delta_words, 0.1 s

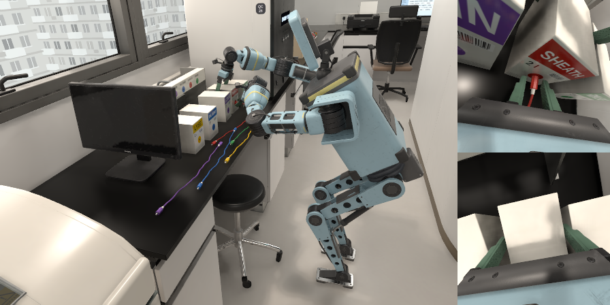R -74 527 1842, -30 94 14, 36 -2 93, 110. L 21 597 1800, -51 63 58, 35 -47 81, 30. Base. Camera 1504, -3 45 89, 100 6 0

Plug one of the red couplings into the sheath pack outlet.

R left 1 down 2 away 2 tipaway 0 open 1 L down 1 away 1 B500500500
